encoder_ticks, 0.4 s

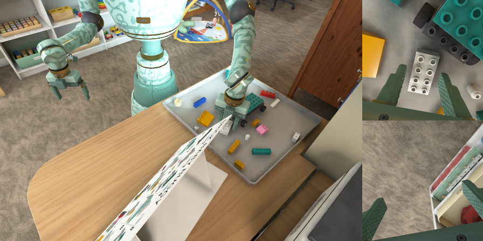R joints 7 -2 11 95 136 122 127, 372 -294 819, 0 0 -100, 0 100 0, 110. L joints 42 30 -45 54 75 -89 13, 502 343 814, 0 -1 -100, 42 91 -1, 47. Torso joints 443. Base. Camera 1057 169 1440, -67 0 -74, -2 100 1
2126,2030,2174,3130,3591,3437,3488,110,2522,2388,1539,2659,2896,1036,2197,47,443,0,0,2048

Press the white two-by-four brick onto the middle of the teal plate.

2126,2030,2174,3130,3591,3437,3488,110,2523,2373,1537,2624,2880,1066,2172,47,443,0,0,2048
